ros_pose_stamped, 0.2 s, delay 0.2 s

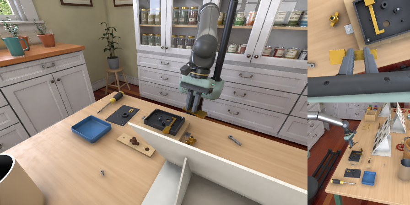R 661 168 90, 25 -2 -97, -23 -97 -4, 18. Base. Camera 1128 287 397, -73 -45 -52, -52 85 -1
pose: {position: {x: 0.6606, y: 0.1680, z: 0.0902}, orientation: {x: -0.985, y: 0.116, z: -0.124, w: 0.004}}
gripper: {position: 0.0178}
base: {forward: 0.0000, left: 0.0000, turn_left: 0.000}

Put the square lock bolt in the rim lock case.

pose: {position: {x: 0.6853, y: 0.1159, z: 0.0921}, orientation: {x: -0.927, y: 0.352, z: -0.111, w: -0.068}}
gripper: {position: 0.0002}
base: {forward: 0.0000, left: 0.0003, turn_left: 0.000}
